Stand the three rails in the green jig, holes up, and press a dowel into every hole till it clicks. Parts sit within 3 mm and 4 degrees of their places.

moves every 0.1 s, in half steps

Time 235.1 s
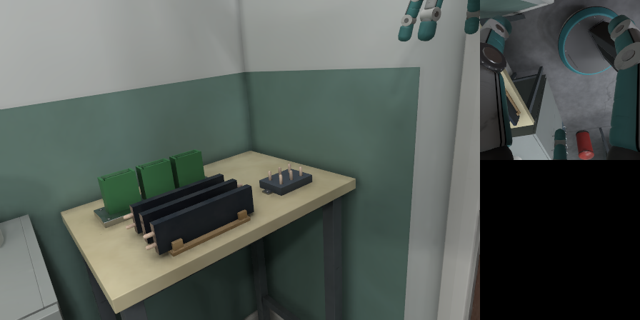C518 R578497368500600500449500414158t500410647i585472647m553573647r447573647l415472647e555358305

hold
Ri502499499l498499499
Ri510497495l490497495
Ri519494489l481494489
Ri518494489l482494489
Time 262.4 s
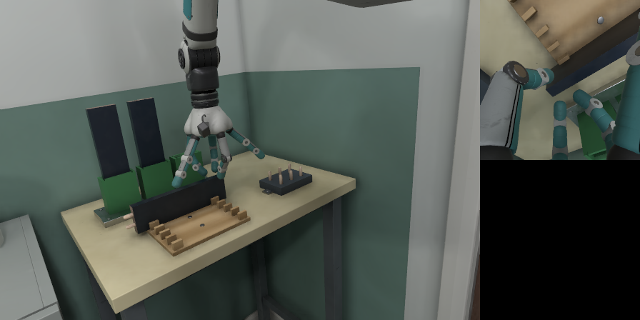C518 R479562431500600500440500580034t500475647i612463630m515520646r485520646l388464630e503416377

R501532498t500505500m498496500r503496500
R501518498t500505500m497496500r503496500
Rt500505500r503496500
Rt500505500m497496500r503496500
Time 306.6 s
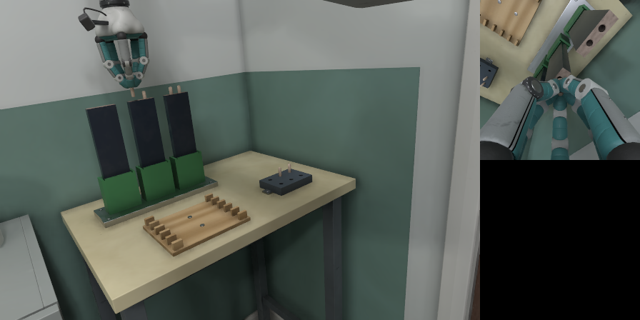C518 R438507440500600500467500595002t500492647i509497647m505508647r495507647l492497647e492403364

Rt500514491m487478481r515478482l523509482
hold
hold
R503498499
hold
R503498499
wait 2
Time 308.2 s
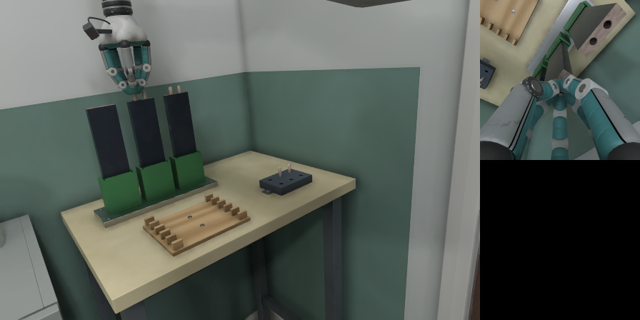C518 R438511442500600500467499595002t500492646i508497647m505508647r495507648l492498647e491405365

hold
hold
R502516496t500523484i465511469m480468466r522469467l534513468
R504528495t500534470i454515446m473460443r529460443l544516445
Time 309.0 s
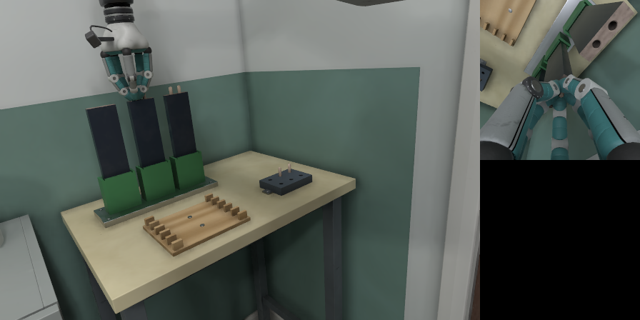C518 R438514442499600501467498595001t500493645i508497647m505508647r495507647l493498646e491407366

R505542494
hold
hold
R504526495t500520486i470510476m482475477r519474476l528509477
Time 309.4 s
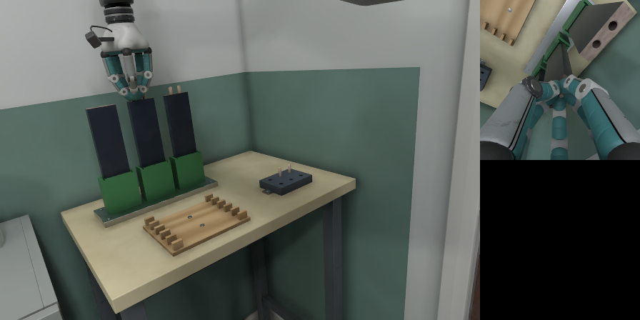C518 R438514442499600502467498594001t500493645i508498647m505508647r494506647l493498646e491407366

R504514495t500500501i499500500m500499500r501500500l500501500
R504504497t500499500i501500500m501500500r501500500l500501500
R504492497r500500499l500501499
R504470497t500500499i499500499m500500499l500500499
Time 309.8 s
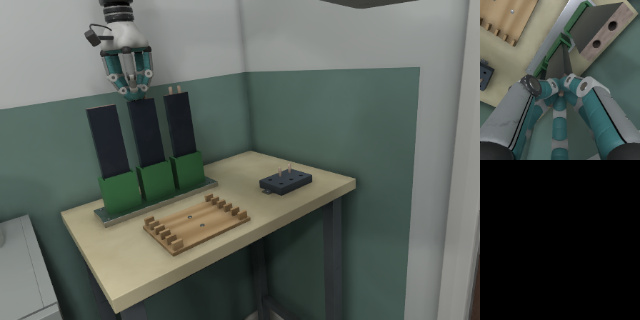C518 R438513442500600500467500595006t500490646i511496648m507510648r493509648l490498647e491407366

R510448498t500500499i500500499r500500499l500500499
R541452502t500496499i503499499m502503499r498503499l496499499
R576476507t500491499i508498498m505506498r495508498l491497499
R597504510t500490501i509497499m505507499r495508499l490496500
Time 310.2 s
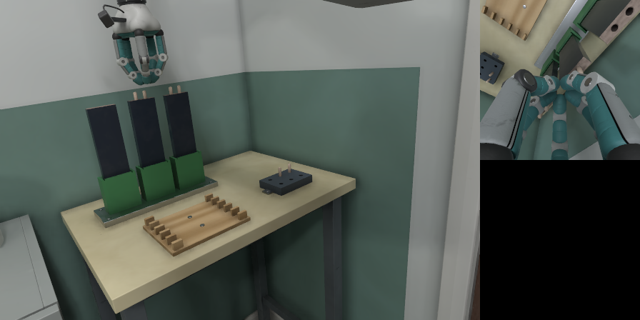C518 R449506443500600500467500595016t500484645i515495646m509513646r490513646l485496645e496399365

R602522513t500493501i507498500m504505500r496506500l493497501
R602532513t500497501i503499501
R599536511
R597542510
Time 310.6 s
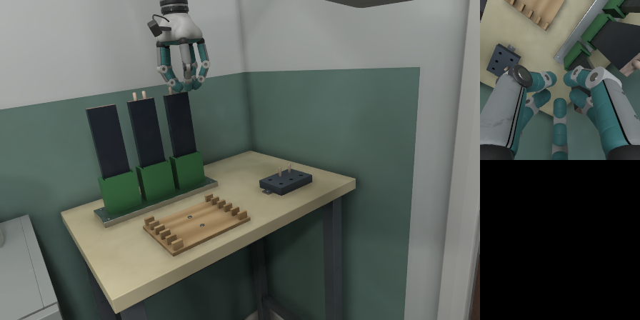C518 R470513446499600500467500595026t500479646i520494647m512517646r488517646l481494646e505396367

R594546511
R592552510
R589556508
R587562508
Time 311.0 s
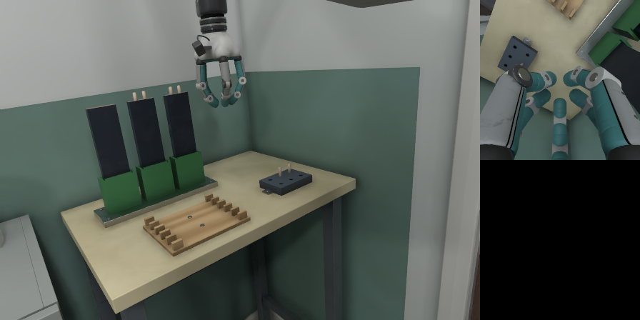C518 R489525448500600500467500595026t500479646i520494647m512517646r488517646l480494646e513398372

R583566508
R580568509
R576570507
R576572507
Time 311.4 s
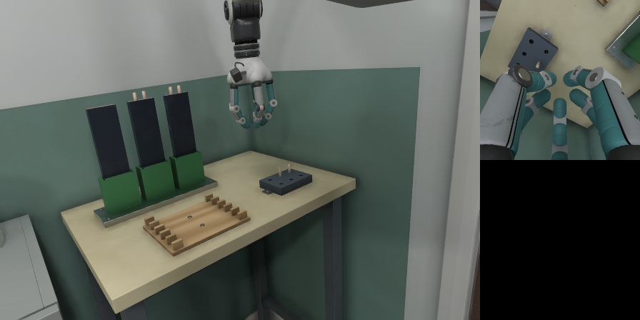C518 R506541450500600500467500594026t500479646i520494647m512517646r488517646l480494646e520406378

R572574507
R562580505
R547584502
R527574499
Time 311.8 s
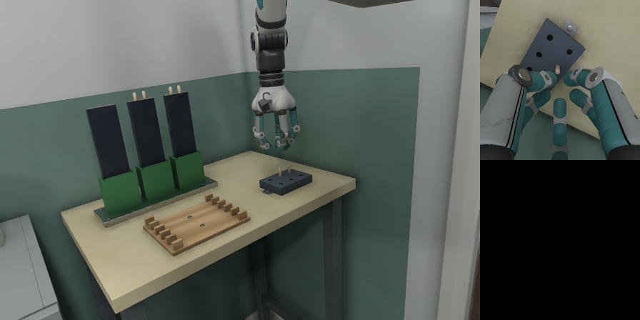C518 R518558452500600500467500595026t500479646i519494647m512517646r488517646l480494646e526418384

R512556499
R503528499
R502508496
hold
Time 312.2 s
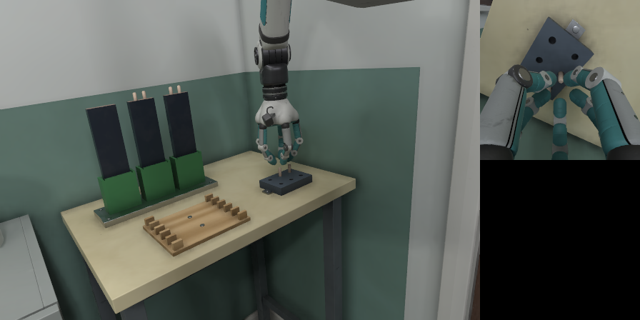C518 R519564452500600500467500594026t500479646i519494647m512517646r488517646l480494646e527424386

R501496498500500500500
hold
R499498497
hold
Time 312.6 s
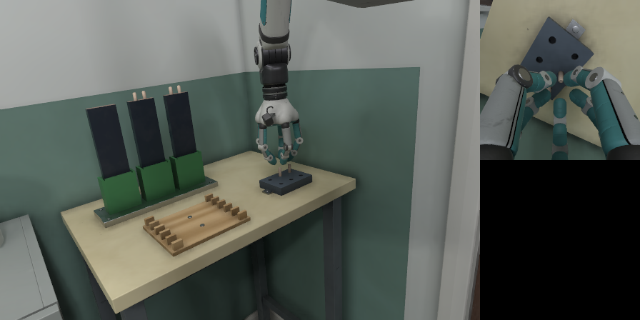C518 R519564452500600500467500594026t500479646i519494647m512517646r488517646l480494646e527424386

hold
hold
R499496497
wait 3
R501514498t500503500i496501499m499498500r502498500l503501500
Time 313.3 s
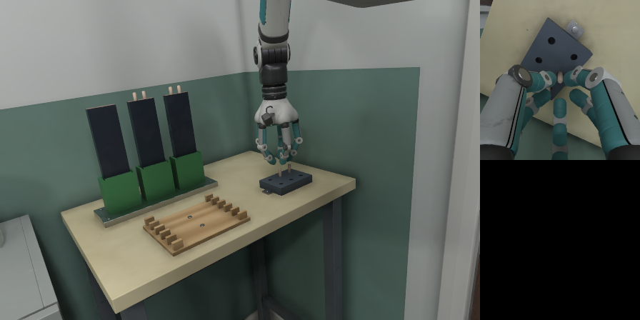C518 R519564452500600500467500594026t500479646i519494647m512517646r488517646l480494646e526424386

R502530496t500505500i494502499m498497500r503496500l504501500
R502532496i495501500m498497500l505501500
R502522496t500505500i496501500m497496500r503496500l505501500
R499510497t500505500i496501500r503496500l505502500
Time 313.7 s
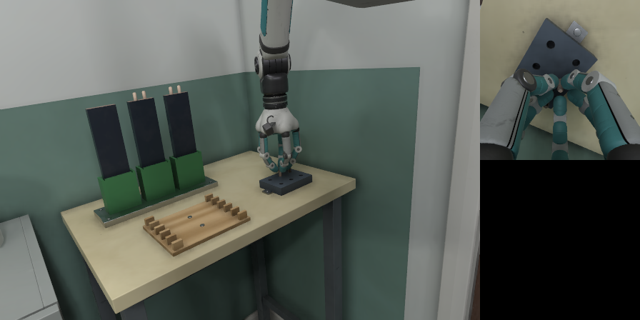C518 R519570452500600500467500594017t500484647i514495647m510514646r490513647l485495647e526429387

Rt500505500i495502500m497496500r503496500l505502500
Rt500505500i495502500m497496500r503496500l505502500
Rt500505500i495502500m497496500r503496500l505502500
Rt500506500i493502501m497495500r503495500l506502500
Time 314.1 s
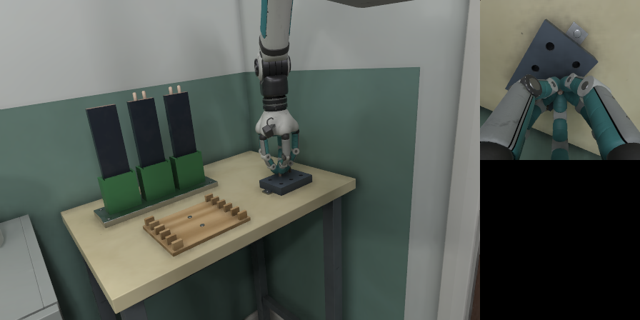C518 R518570452500600500467500594007t500490647i510497648m507511647r493510648l489497648e526429387

Rt500503499i493502501m496495499r501498499l508502501
Rt500503498i495501497m498497498r503496497l504501497
Rt500509495i487504490m493491493r508489492l513504491
R501498498t500515491i479507483m489484487r513483487l521506483
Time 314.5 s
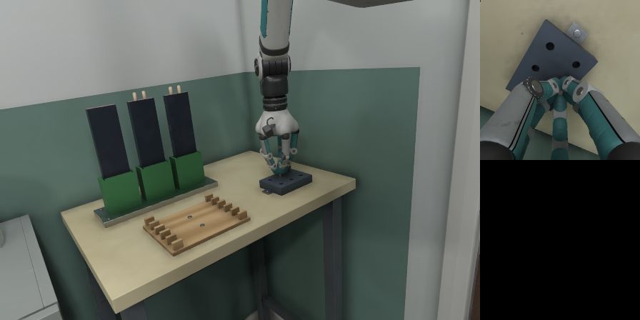C518 R519570452500600500467500594004t500491647i509497649m506509647r494509647l490498649e526429387

R501486498t500518489i474508480m486481484r515479483l526507480
R501472498i475508481
R501446498
R495424497r514480484
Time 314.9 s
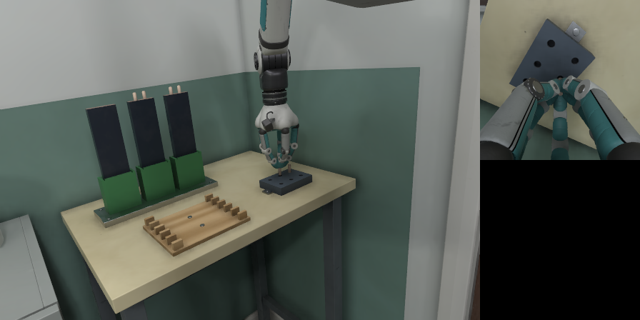C518 R519565452500600500467500594002t500492647i508498648m506508647r494508647l492498647e526425386

R471410491l524507482
R446412483
R423422480
R409436477
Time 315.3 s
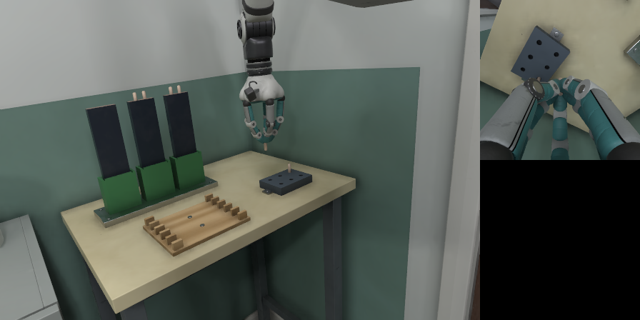C518 R508547450500600500467500594002t500492647i508498648m506508647r494508647l492498648e521410381

R401444476
R401446476
R404444475
R404444475
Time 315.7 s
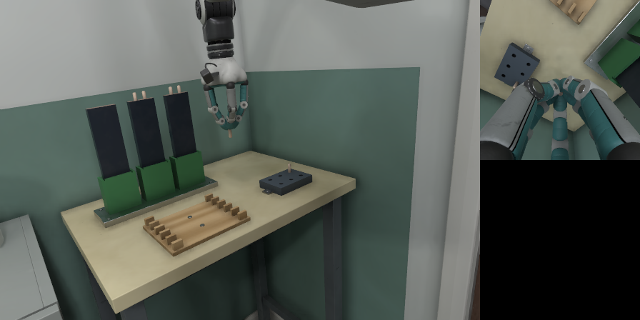C518 R487536445500600500467500594002t500492647i508498648m506508647r494508647l492498648e511403374

R404444475
R403444477
R403444477
R403444477
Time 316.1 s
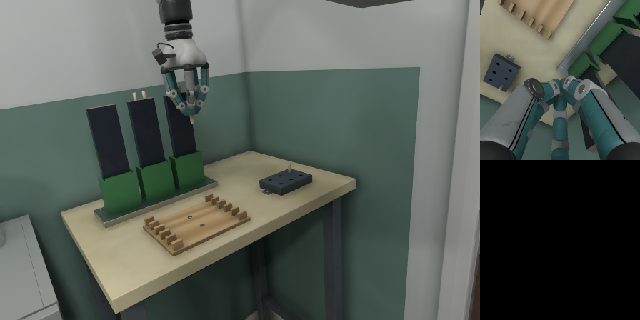C518 R466524440500600500467500595002t500492647i508498648m506508647r494508647l491498648e502399368

R404444475
R403444477
R404444475
R404446475
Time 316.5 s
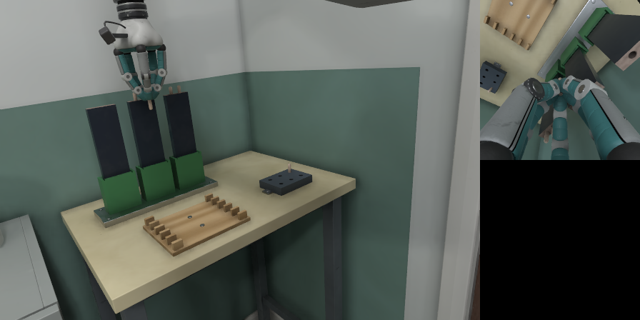C518 R445512435500600500467500595002t500492647i508498648m506508647r494508647l491498648e494398362

R405446477
R411454478
R435482483
R463514489
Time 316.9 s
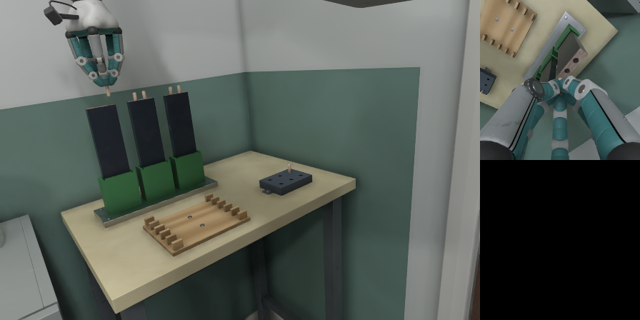C518 R427504431500600500467500594002t500492647i508498648m506508647r494508647l492498647e487401359

R486518496500500500500
R498506499
hold
Rt500516489m487483485r513481484l525506481
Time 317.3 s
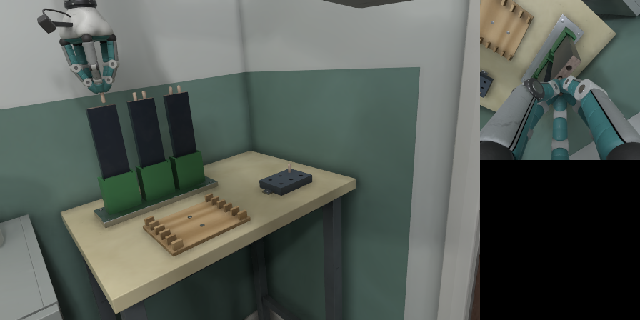C518 R425507430500600500467500595002t500492647i508498648m506508647r494508647l492498647e486403359

hold
hold
R502498501
R504498502
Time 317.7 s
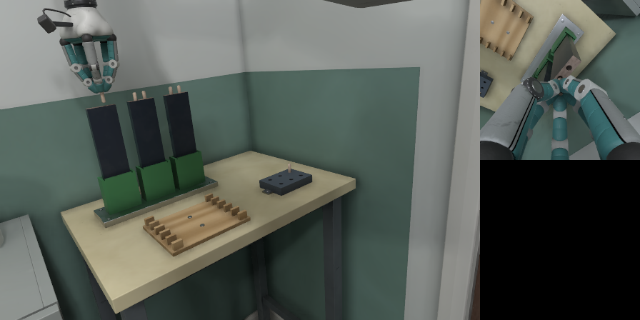C518 R425507430500600500467500594002t500492647i508497648m506508646r494508647l492498647e486403360

hold
hold
hold
R503504499
